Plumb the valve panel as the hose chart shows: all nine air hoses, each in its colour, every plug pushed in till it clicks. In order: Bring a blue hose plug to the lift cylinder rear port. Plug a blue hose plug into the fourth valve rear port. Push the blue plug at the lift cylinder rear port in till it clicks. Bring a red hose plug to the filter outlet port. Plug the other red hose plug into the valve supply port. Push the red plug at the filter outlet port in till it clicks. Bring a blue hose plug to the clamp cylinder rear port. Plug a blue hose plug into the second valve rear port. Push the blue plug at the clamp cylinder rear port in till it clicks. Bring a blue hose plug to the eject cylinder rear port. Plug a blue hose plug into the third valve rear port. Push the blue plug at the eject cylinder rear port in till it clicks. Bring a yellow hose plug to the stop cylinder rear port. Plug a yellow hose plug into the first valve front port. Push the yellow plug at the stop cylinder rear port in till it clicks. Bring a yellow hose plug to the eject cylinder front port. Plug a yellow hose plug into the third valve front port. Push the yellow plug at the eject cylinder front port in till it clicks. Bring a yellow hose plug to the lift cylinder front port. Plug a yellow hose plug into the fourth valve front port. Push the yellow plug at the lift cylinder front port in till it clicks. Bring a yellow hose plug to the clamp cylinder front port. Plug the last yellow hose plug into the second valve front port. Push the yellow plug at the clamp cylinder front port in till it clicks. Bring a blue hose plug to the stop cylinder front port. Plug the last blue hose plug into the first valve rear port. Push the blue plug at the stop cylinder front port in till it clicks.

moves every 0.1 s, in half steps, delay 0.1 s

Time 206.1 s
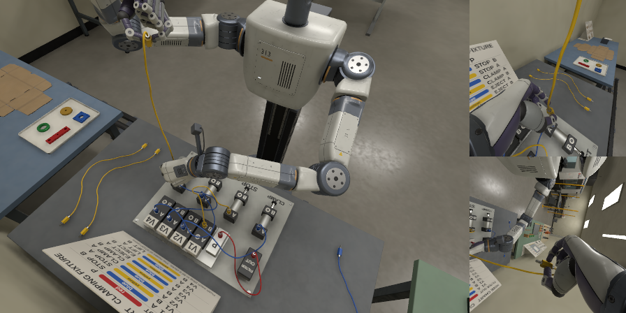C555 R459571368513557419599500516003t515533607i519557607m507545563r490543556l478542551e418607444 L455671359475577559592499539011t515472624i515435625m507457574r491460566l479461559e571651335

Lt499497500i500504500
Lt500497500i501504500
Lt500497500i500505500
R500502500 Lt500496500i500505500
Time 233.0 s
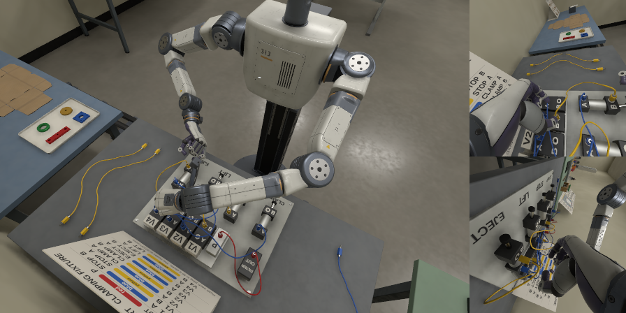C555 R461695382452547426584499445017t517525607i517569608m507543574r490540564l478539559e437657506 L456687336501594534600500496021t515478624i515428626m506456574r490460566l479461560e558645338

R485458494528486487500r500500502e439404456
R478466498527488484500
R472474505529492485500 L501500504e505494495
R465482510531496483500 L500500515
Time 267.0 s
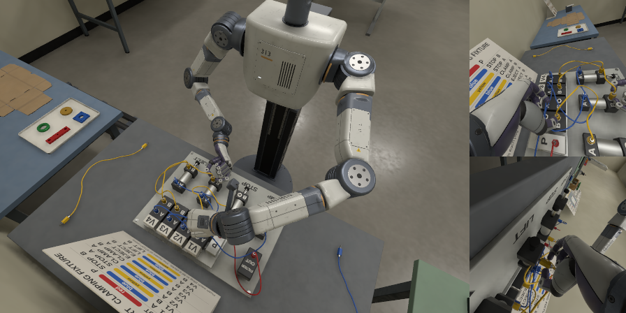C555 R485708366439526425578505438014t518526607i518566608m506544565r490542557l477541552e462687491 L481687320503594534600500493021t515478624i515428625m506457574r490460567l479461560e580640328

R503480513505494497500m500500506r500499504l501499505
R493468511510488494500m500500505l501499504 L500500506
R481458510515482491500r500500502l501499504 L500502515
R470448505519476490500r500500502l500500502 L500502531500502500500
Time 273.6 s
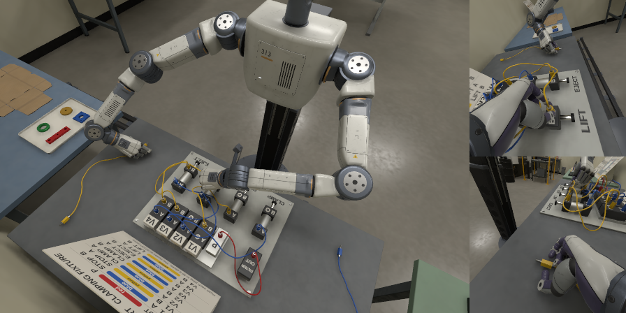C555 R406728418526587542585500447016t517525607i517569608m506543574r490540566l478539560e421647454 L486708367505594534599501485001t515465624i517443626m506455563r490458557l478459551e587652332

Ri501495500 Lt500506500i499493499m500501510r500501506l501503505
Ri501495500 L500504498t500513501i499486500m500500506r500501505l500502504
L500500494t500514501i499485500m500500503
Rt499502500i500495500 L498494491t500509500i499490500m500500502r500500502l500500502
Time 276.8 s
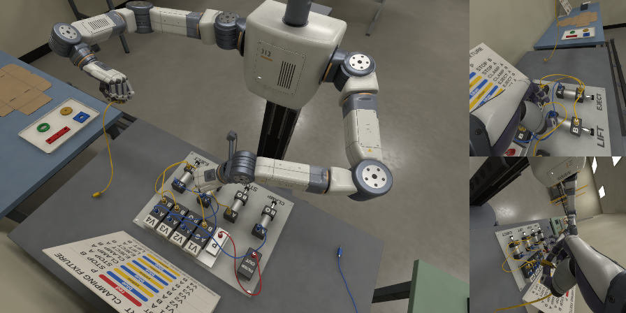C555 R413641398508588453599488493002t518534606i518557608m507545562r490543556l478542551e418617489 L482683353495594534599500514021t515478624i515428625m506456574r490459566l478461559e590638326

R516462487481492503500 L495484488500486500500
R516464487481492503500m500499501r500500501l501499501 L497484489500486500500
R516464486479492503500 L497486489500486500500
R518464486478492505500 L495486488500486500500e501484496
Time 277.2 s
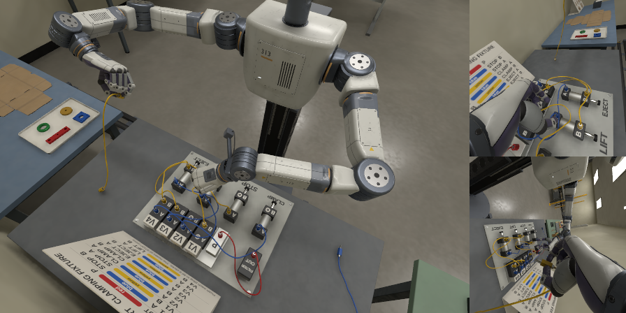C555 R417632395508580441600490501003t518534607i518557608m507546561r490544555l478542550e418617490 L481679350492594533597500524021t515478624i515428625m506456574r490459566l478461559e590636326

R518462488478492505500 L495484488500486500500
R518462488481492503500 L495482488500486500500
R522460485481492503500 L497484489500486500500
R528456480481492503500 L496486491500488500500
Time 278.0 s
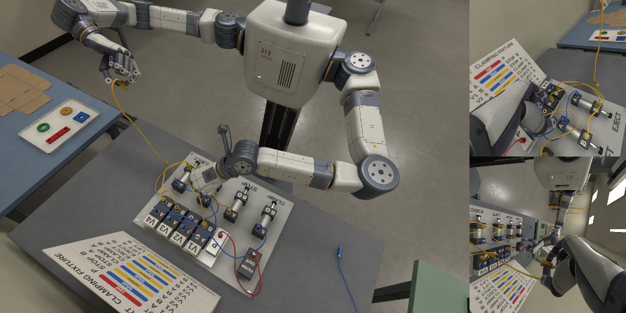C555 R427614387512563423599498513002t518534607i518557608m507545562r490544556l478542551e418614488 L479673346486594531591500542021t515478624i515428625m506456574r490459566l478461559e590632325

R553438468491496502500 L498492493498492500500
R552436468492498500500 L497494495500494500500
R551432470 L497494495500496500500
R549432471498500501500 L499496496500496500500
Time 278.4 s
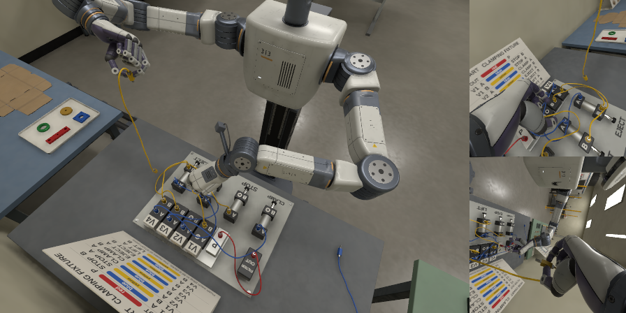C555 R438601381513558420599499516003t518534607i518557608m507545562r490544556l478542551e416612481 L478671344484594530588500547021t515478624i515428625m506456574r490459566l478461559e589631325

R549430471e497466448 L500496498500496500500
R549430471 L500498498
R549430471
R548432473
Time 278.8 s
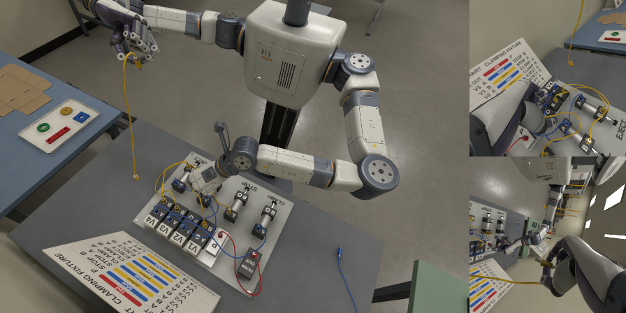C555 R448587375513558419599500516003t518534607i518557608m507545562r490544556l478542551e415606470 L478671344484594530587500549021t515478624i515428625m506456574r490459566l478461559e589631325

R543440476
R536448478
R525462484
R517474492e505480487
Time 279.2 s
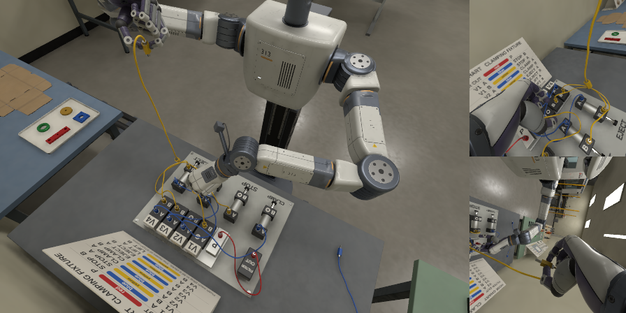C555 R457574369513558419599500516003t518534607i518557608m507545562r490544556l478542551e417599459 L478671344484594530587500549021t515478624i515428625m506456574r490459566l478461559e589631325

R507488498
hold
hold
hold
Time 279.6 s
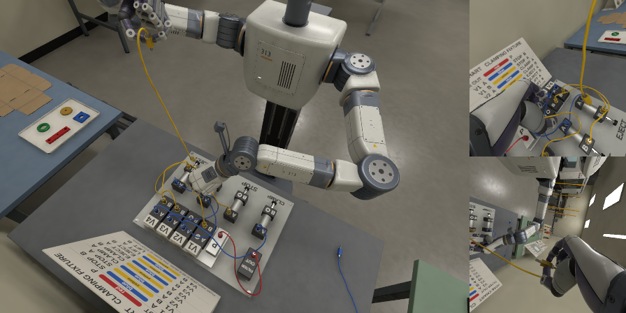C555 R459571368513558419599500516003t518534607i518557608m507545562r490544556l478542551e417596457 L478671344484594530587500549021t515478624i515428625m506456574r490459566l478461559e589631325

R500500498
Rt501510495i503488492
hold
hold
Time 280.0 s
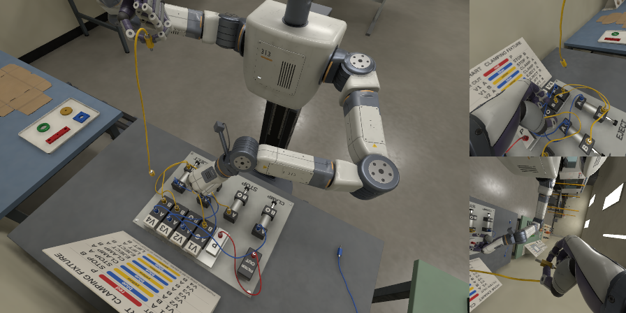C555 R459571368513558419599500516003t518534607i518557608m507545562r490544556l478542551e417596457 L478671344484594530587500549021t515478624i515428625m506456574r490459566l478461559e589631325

hold
hold
hold
hold
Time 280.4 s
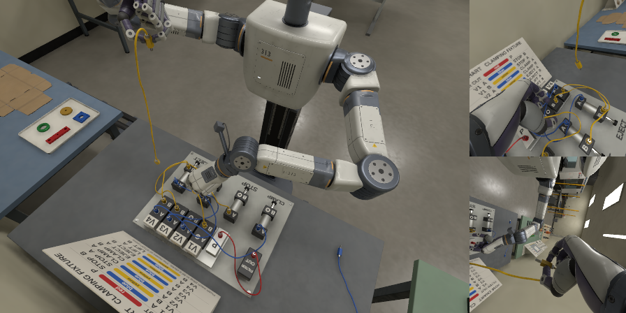C555 R459571368513558419599500516003t518534607i518557608m507545562r490544556l478542551e417596457 L478671344484594530587500549021t515478624i515428625m506456574r490459566l478461559e589631325

hold
hold
hold
hold
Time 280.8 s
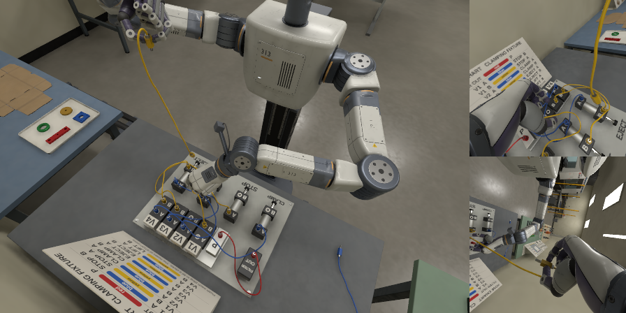C555 R459571368513558419599500516003t518534607i518557608m507545562r490544556l478542551e417596457 L478671344484594530587500549021t515478624i515428625m506456574r490459566l478461559e589631325

hold
hold
hold
hold
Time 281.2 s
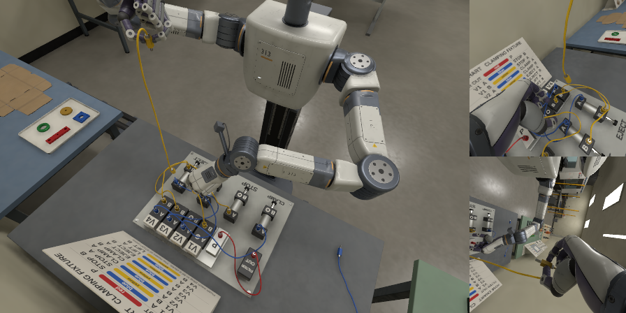C555 R459571368513558419599500516003t518534607i518557608m507545562r490544556l478542551e417596457 L478671344484594530587500549021t515478624i515428625m506456574r490459566l478461559e589631325

hold
hold
hold
hold
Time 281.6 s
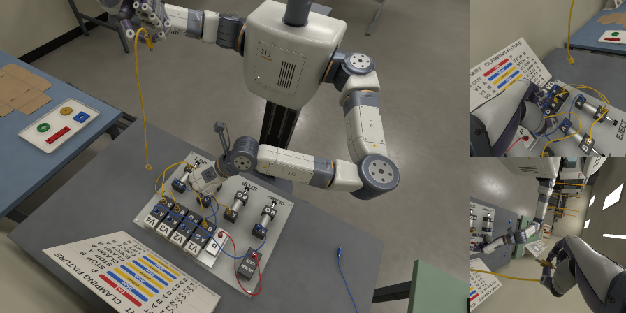C555 R459571368513558419599500516003t518534607i518557608m507545562r490544556l478542551e417596457 L478671344484594530587500549021t515478624i515428625m506456574r490459566l478461559e589631325

hold
hold
hold
hold
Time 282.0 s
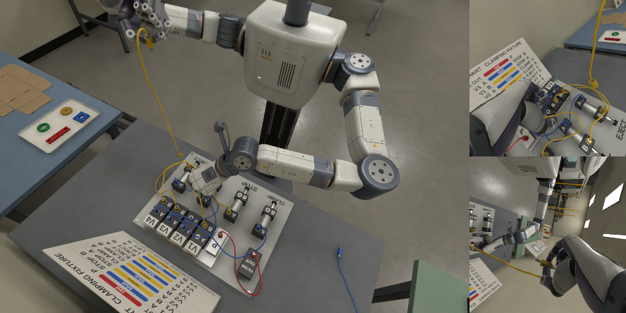C555 R459571368513558419599500516003t518534607i518557608m507545562r490544556l478542551e417596457 L478671344484594530587500549021t515478624i515428625m506456574r490459566l478461559e589631325

hold
hold
hold
hold
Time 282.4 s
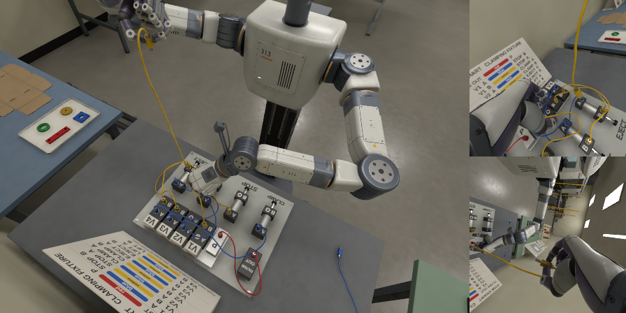C555 R459571368513558419599500516003t518534607i518557608m507545562r490544556l478542551e417596457 L478671344484594530587500549021t515478624i515428625m506456574r490459566l478461559e589631325

hold
hold
hold
hold
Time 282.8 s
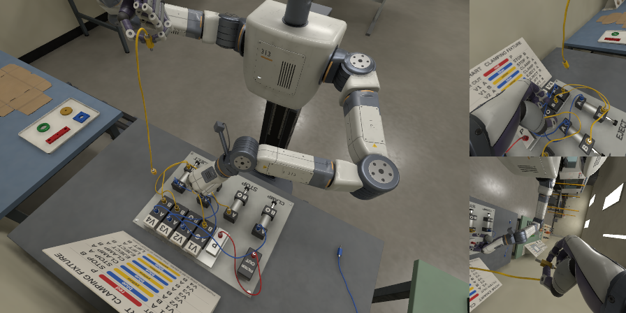C555 R459571368513558419599500516003t518534607i518557608m507545562r490544556l478542551e417596457 L478671344484594530587500549021t515478624i515428625m506456574r490459566l478461559e589631325

hold
hold
hold
hold
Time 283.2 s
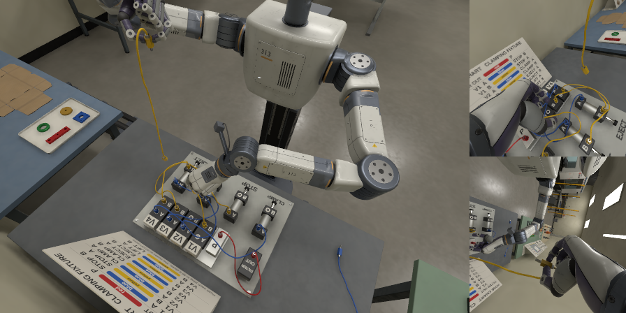C555 R459571368513558419599500516003t518534607i518557608m507545562r490544556l478542551e417596457 L478671344484594530587500549021t515478624i515428625m506456574r490459566l478461559e589631325

hold
hold
hold
hold
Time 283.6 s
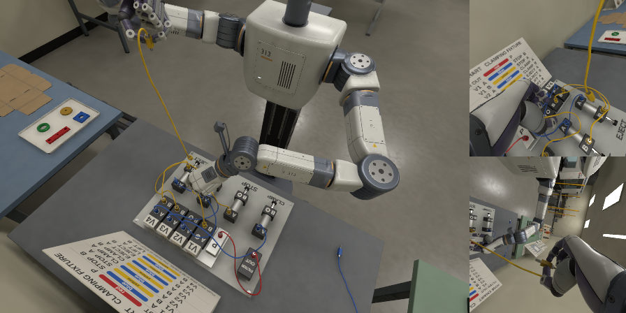C555 R459571368513558419599500516003t518534607i518557608m507545562r490544556l478542551e417596457 L478671344484594530587500549021t515478624i515428625m506456574r490459566l478461559e589631325

hold
hold
hold
hold
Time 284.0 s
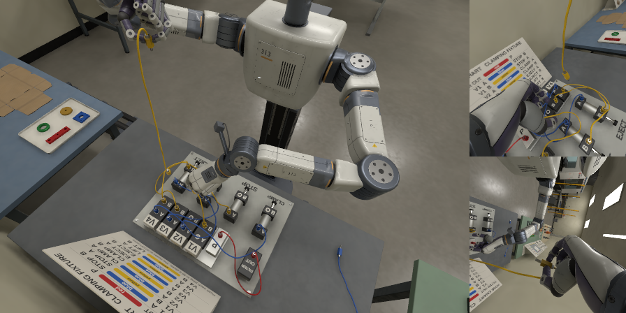C555 R459571368513558419599500516003t518534607i518557608m507545562r490544556l478542551e417596457 L478671344484594530587500549021t515478624i515428625m506456574r490459566l478461559e589631325

hold
hold
hold
hold
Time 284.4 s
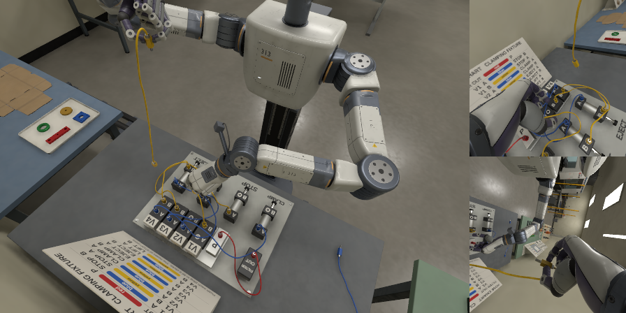C555 R459571368513558419599500516003t518534607i518557608m507545562r490544556l478542551e417596457 L478671344484594530587500549021t515478624i515428625m506456574r490459566l478461559e589631325

hold
hold
hold
hold
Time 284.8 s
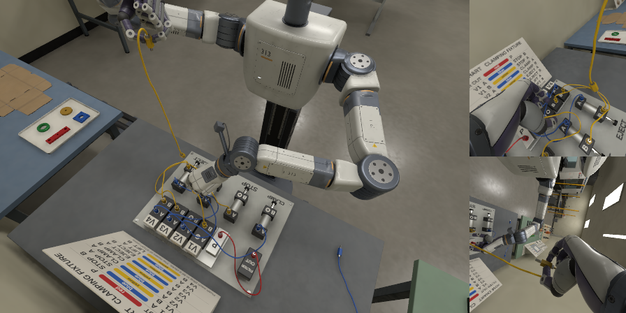C555 R459571368513558419599500516003t518534607i518557608m507545562r490544556l478542551e417596457 L478671344484594530587500549021t515478624i515428625m506456574r490459566l478461559e589631325

hold
hold
hold
hold
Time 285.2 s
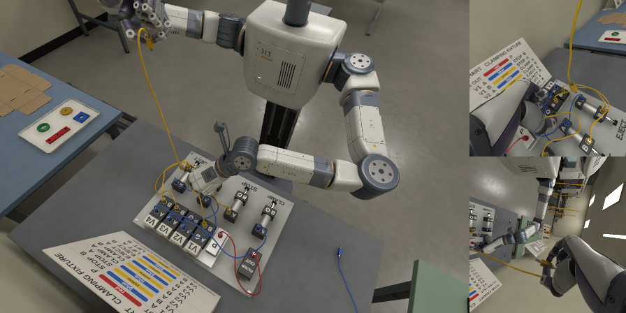C555 R459571368513558419599500516003t518534607i518557608m507545562r490544556l478542551e417596457 L478671344484594530587500549021t515478624i515428625m506456574r490459566l478461559e589631325

hold
hold
hold
hold
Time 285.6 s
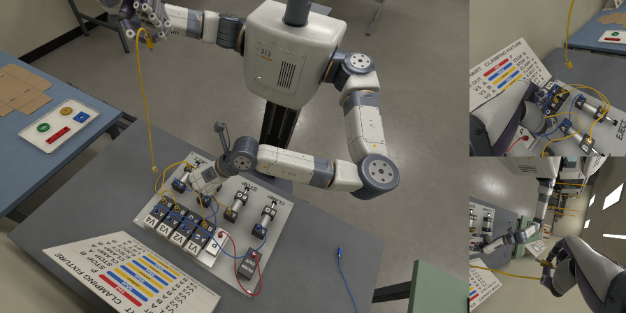C555 R459571368513558419599500516003t518534607i518557608m507545562r490544556l478542551e417596457 L478671344484594530587500549021t515478624i515428625m506456574r490459566l478461559e589631325

hold
hold
hold
hold
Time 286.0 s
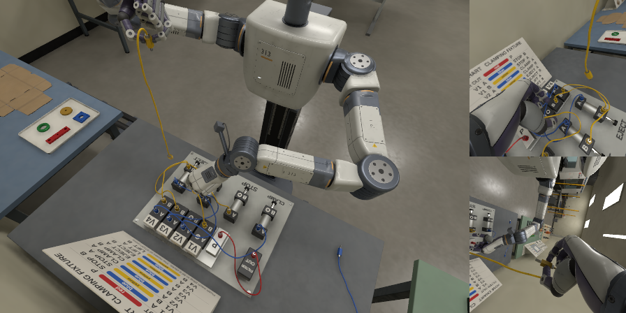C555 R459571368513558419599500516003t518534607i518557608m507545562r490544556l478542551e417596457 L478671344484594530587500549021t515478624i515428625m506456574r490459566l478461559e589631325

hold
hold
hold
hold
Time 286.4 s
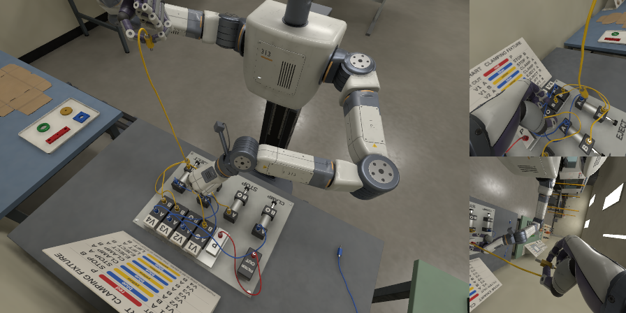C555 R459571368513558419599500516003t518534607i518557608m507545562r490544556l478542551e417596457 L478671344484594530587500549021t515478624i515428625m506456574r490459566l478461559e589631325

hold
hold
hold
hold
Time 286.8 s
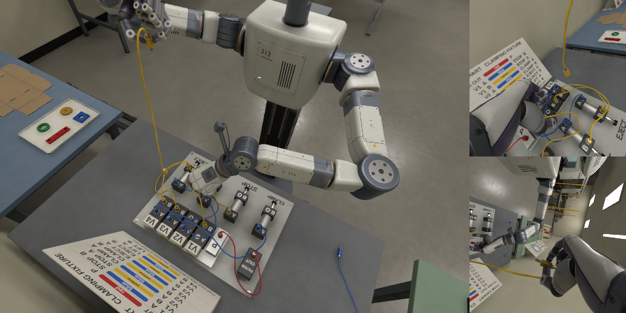C555 R459571368513558419599500516003t518534607i518557608m507545562r490544556l478542551e417596457 L478671344484594530587500549021t515478624i515428625m506456574r490459566l478461559e589631325

hold
hold
hold
hold
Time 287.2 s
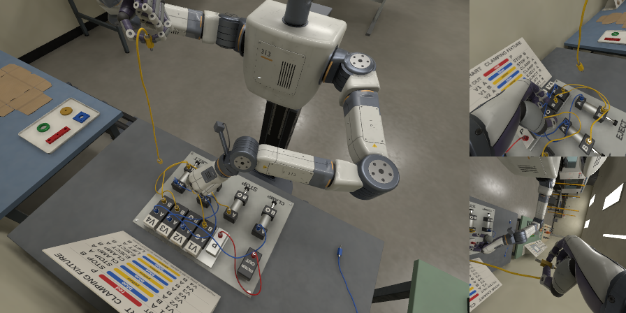C555 R459571368513558419599500516003t518534607i518557608m507545562r490544556l478542551e417596457 L478671344484594530587500549021t515478624i515428625m506456574r490459566l478461559e589631325

hold
hold
hold
hold
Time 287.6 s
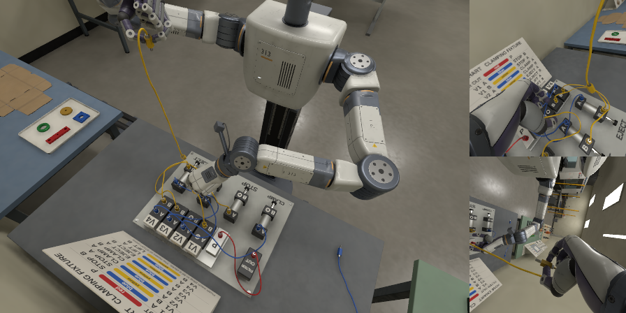C555 R459571368513558419599500516003t518534607i518557608m507545562r490544556l478542551e417596457 L478671344484594530587500549021t515478624i515428625m506456574r490459566l478461559e589631325

hold
hold
hold
hold
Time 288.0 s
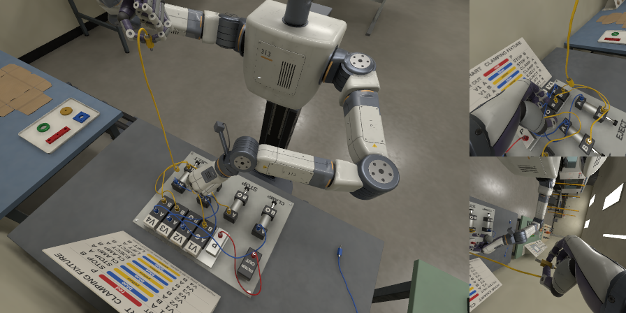C555 R459571368513558419599500516003t518534607i518557608m507545562r490544556l478542551e417596457 L478671344484594530587500549021t515478624i515428625m506456574r490459566l478461559e589631325

hold
Rt500510495i503488491
hold
hold
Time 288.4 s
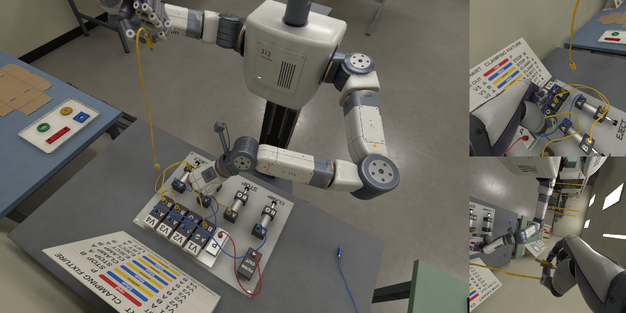C555 R459571368513558419599500516003t518533607i518557608m507545562r490544556l478542551e417596457 L478671344484594530587500549021t515478624i515428625m506456574r490459566l478461559e589631325

hold
hold
hold
hold
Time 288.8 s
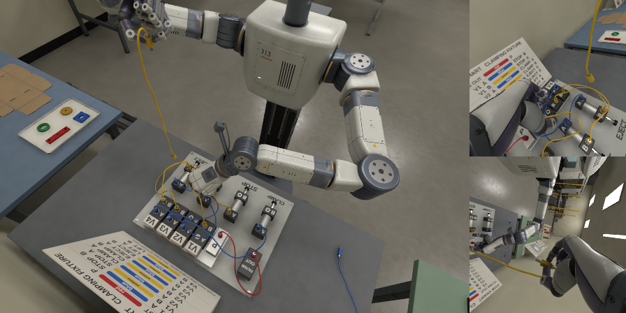C555 R459571368513558419599500516003t518533607i518557608m507545562r490544556l478542551e417596457 L478671344484594530587500549021t515478624i515428625m506456574r490459566l478461559e589631325

hold
hold
hold
hold
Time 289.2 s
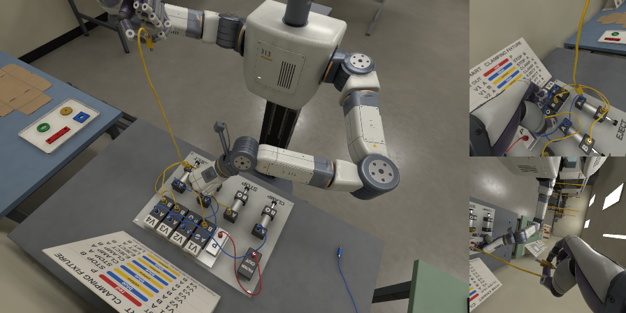C555 R459571368513558419599500516003t518533607i518557608m507545562r490544556l478542551e417596457 L478671344484594530587500549021t515478624i515428625m506456574r490459566l478461559e589631325

hold
hold
hold
hold
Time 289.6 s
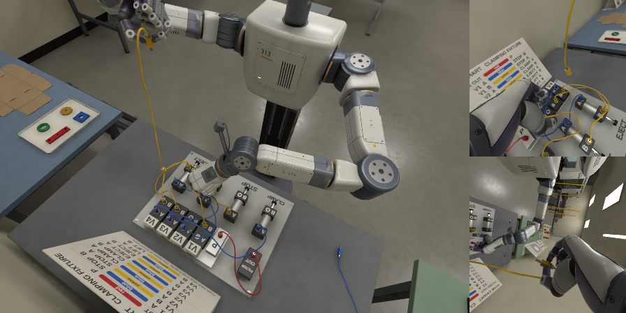C555 R459571368513558419599500516003t518533607i518557608m507545562r490544556l478542551e417596457 L478671344484594530587500549021t515478624i515428625m506456574r490459566l478461559e589631325

hold
hold
hold
hold
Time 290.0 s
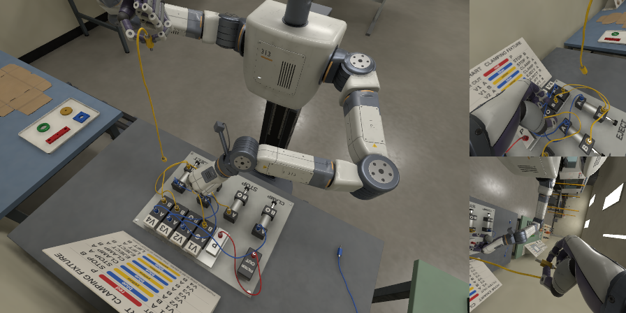C555 R459571368513558419599500516003t518533607i518557608m507545562r490544556l478542551e417596457 L478671344484594530587500549021t515478624i515428625m506456574r490459566l478461559e589631325

hold
hold
hold
hold
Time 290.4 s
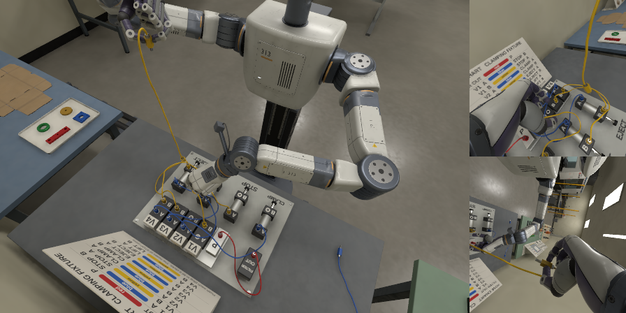C555 R459571368513558419599500516003t518533607i519557608m507545562r490544556l478542551e417596457 L478671344484594530587500549021t515478624i515428625m506456574r490459566l478461559e589631325

hold
hold
hold
hold
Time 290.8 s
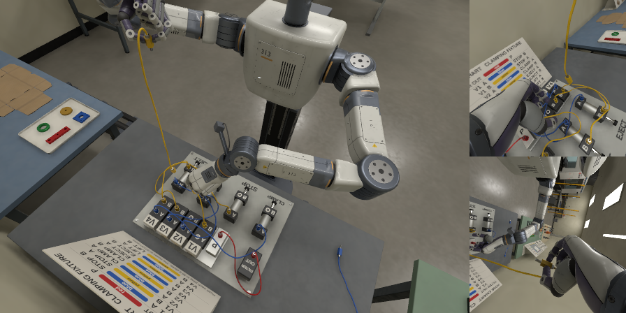C555 R459571368513558419599500516003t518533607i519557608m507545562r490544556l478542551e417596457 L478671344484594530587500549021t515478624i515428625m506456574r490459566l478461559e589631325

hold
hold
hold
hold
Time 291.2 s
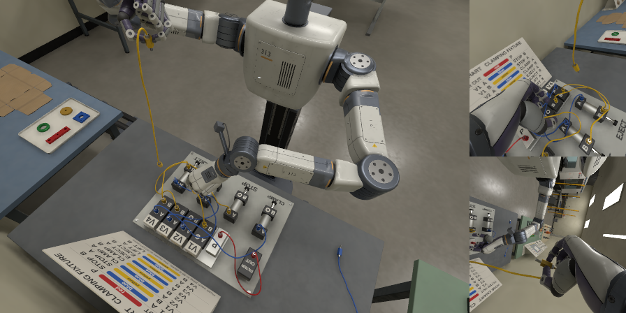C555 R459571368513558419599500516003t518533607i519557608m507545562r490544556l478542551e417596457 L478671344484594530587500549021t515478624i515428625m506456574r490459566l478461559e589631325

hold
hold
hold
hold
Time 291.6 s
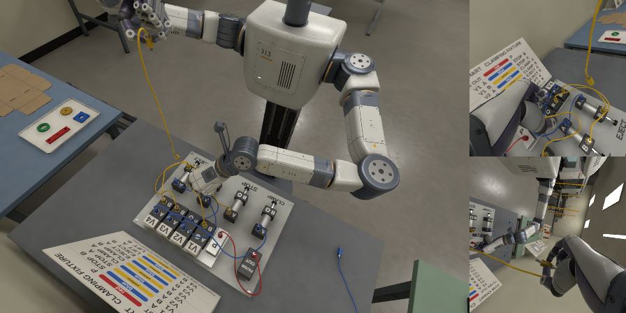C555 R459571368513558419599500516003t518533607i519557608m507545562r490544556l478542551e417596457 L478671344484594530587500549021t515478624i515428625m506456574r490459566l478461559e589631325

hold
hold
hold
hold
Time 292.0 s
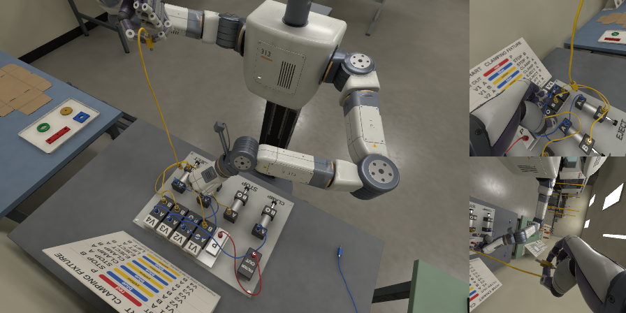C555 R459571368513558419599500516003t518533607i519557608m507545562r490544556l478542551e417596457 L478671344484594530587500549021t515478624i515428625m506456574r490459566l478461559e589631325

hold
hold
hold
hold
